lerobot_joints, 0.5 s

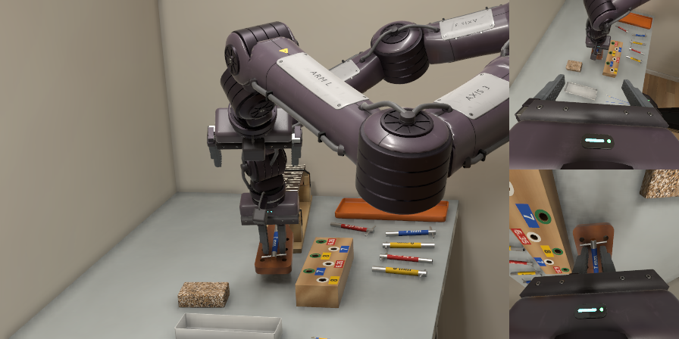R joints 82 -6 -123 34 -72 5 -151, 617 -119 73, 9 -30 -95, 96 29 0, 22. L joints 62 67 -49 112 -64 14 -114, 517 160 344, 29 -67 -68, -93 -36 -4, 110. Torso joints 808. Camera -9 1330 711, 40 -87 -29, -92 -39 -7
{"right_j1.pos": 81.7, "right_j2.pos": -5.8, "right_j3.pos": -122.9, "right_j4.pos": 34.2, "right_j5.pos": -72.5, "right_j6.pos": 4.9, "right_j7.pos": -151.3, "right_grip.pos": 20, "left_j1.pos": 61.9, "left_j2.pos": 66.7, "left_j3.pos": -48.9, "left_j4.pos": 111.5, "left_j5.pos": -64.3, "left_j6.pos": 14.2, "left_j7.pos": -114.4, "left_grip.pos": 100, "t1.pos": 808.1}

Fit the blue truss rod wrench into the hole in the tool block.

{"right_j1.pos": 81.1, "right_j2.pos": -6.3, "right_j3.pos": -123.5, "right_j4.pos": 33.0, "right_j5.pos": -72.1, "right_j6.pos": 5.2, "right_j7.pos": -151.8, "right_grip.pos": 15, "left_j1.pos": 61.9, "left_j2.pos": 66.7, "left_j3.pos": -48.9, "left_j4.pos": 111.5, "left_j5.pos": -64.3, "left_j6.pos": 14.3, "left_j7.pos": -114.4, "left_grip.pos": 100, "t1.pos": 808.1}
